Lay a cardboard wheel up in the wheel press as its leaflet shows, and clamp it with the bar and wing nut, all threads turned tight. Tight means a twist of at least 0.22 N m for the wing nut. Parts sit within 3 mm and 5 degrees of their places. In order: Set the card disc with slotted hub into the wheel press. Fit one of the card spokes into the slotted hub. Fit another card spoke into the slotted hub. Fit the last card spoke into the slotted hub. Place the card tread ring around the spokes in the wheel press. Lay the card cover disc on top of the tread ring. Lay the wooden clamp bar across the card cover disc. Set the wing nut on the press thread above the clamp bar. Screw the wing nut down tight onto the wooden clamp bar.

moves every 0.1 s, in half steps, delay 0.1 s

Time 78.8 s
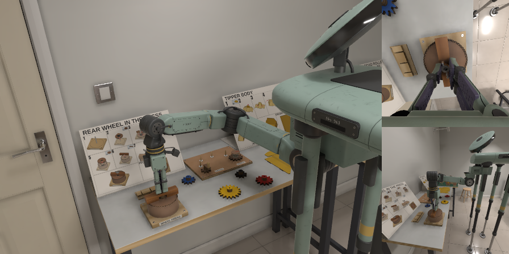C522 R461660491500600500519500402016e537617538

R500500500500614500500e509466499
R501500502500618500500
R501500502500616500500
R499500503500618500500
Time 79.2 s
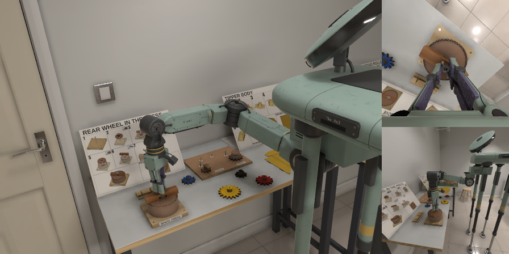C522 R461660490500600500434500425016e538609537

R499500503500618500500
R500500504500616500500
R502500503500618500500e504490500
R502500503502620499500
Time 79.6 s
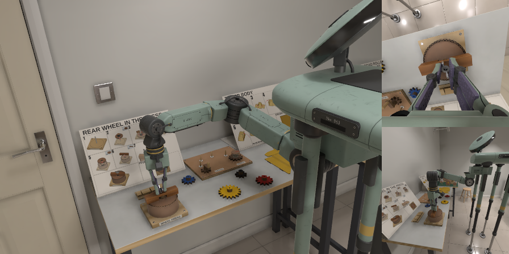C522 R461660490500600500401500489016e539606537

R503500505501618497500
R503500505499618498500
R505500504502618499500
R505500504502616499500
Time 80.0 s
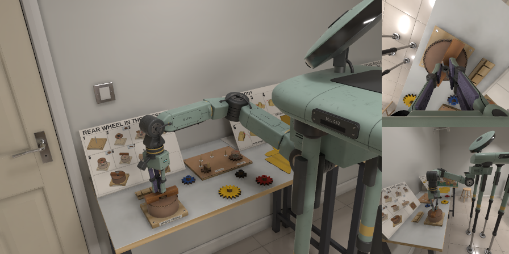C522 R461660490499600499426500568016e540603536

R505500504501614497500
R507500503501618497500e501490497
R507500503501616497500e500500500
R507500503501618497500e498512504
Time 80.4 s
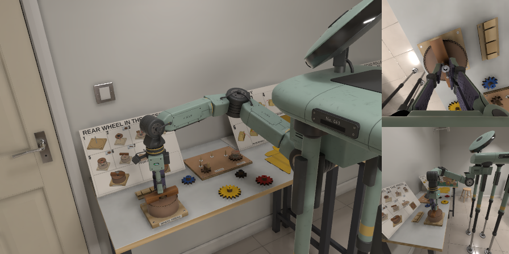C522 R461660491499600500500500600016e541598535

R506500501500618496500
R506500501498616497500e498504501
R507500500499618498500e499506503
R507500500499616498500
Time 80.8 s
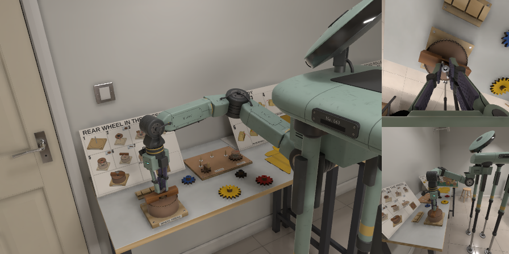C522 R461660491499600500574501567016e540599535

R506500498499616498500e499498498
R504500500501616497500e498508501
R504500500499618498500
R503500498499616498500
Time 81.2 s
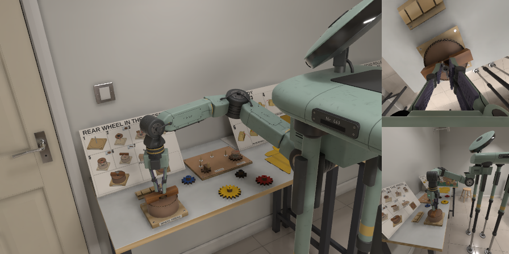C522 R461660491499600500599501490016e540599536

R503500498499610498510
R503500498499568498500
R502500499499520498531
R500500500500458500500
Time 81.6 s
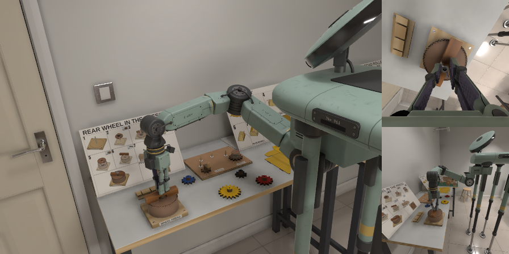C522 R462660491500600500576500434027e541595534

R500500500500412500500
R500500500500390500500
R498500501500386500500
R500500500500386500500
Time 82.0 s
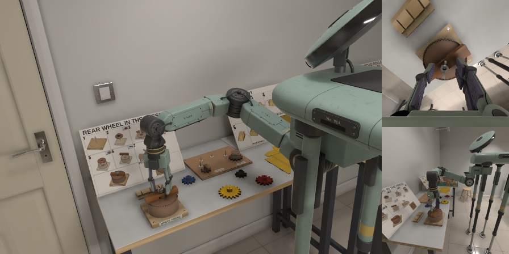C522 R462660491500600500599500490047e541599535

R500502500500386500500
R500502500500384500500
R500500500500384500500
R500500500500386500500e493528504
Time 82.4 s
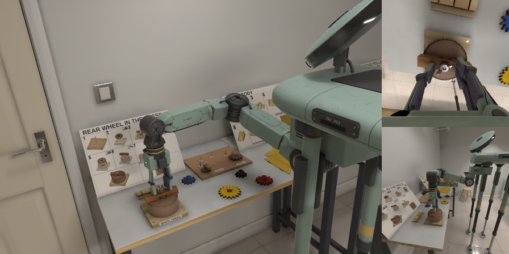C522 R461660491500600500575500566047e540604537

R500500500500386500500
R500500500500386500500
R500500500501384502500
R500500500500386500500
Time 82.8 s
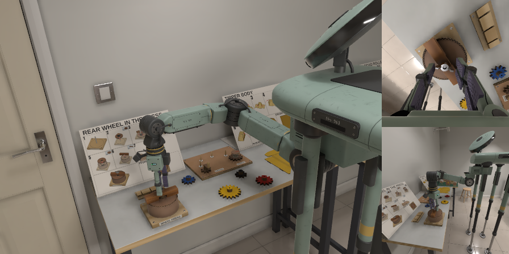C522 R462660491500600500502500600047e538609537

R500500500500386500500
R499500498500386500500
R500500500500386500500
R500500500500386500500
